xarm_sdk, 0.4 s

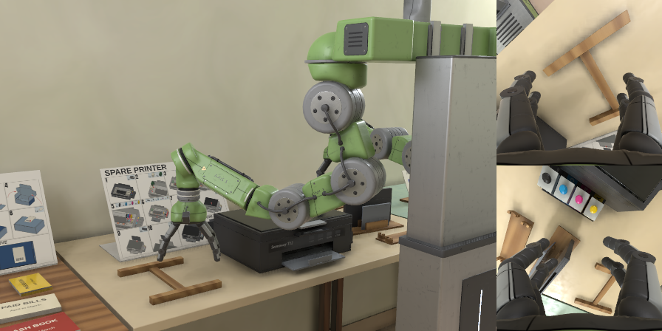R 586 -293 169, -7 6 -100, 85 52 -3, 81, tips 18 -52 146, 18 44 147, -18 46 147, -18 -45 147. L 423 383 92, 0 0 -100, 56 83 0, 126, tips 19 74 147, 18 -74 146, -18 -74 147, -18 74 147. Base. Camera -786 1013 567, 82 -55 -17, -56 -83 0
right.set_servo_cartesian([586.4, -293.5, 169.4, -178.2, -5.0, 121.2])
right.set_gripper_position(543)
right.move_thumb(18.4, -52.4, 146.5)
right.move_index(18.4, 44.1, 146.7)
right.move_middle(-18.4, 45.7, 146.8)
right.move_ring(-18.4, -44.9, 146.7)
left.set_servo_cartesian([423.0, 383.1, 92.0, 180.0, -0.1, 145.8])
left.set_gripper_position(850)
left.move_thumb(18.8, 74.5, 146.8)
left.move_index(18.4, -73.9, 146.5)
left.move_middle(-18.4, -73.6, 146.7)
left.move_ring(-18.4, 74.0, 147.0)
base.move(0.0, 0.0, 0.0)

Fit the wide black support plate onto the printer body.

right.set_servo_cartesian([575.1, -358.4, 169.6, -178.2, -2.4, 103.9])
right.set_gripper_position(326)
right.move_thumb(18.4, -37.4, 146.5)
right.move_index(18.4, 24.8, 146.7)
right.move_middle(-18.4, 26.3, 146.7)
right.move_ring(-18.4, -25.4, 146.8)
left.set_servo_cartesian([423.0, 383.6, 92.6, 180.0, -0.1, 145.8])
left.set_gripper_position(849)
left.move_thumb(18.7, 74.4, 146.9)
left.move_index(18.4, -74.0, 146.4)
left.move_middle(-18.4, -73.7, 146.6)
left.move_ring(-18.4, 74.4, 146.6)
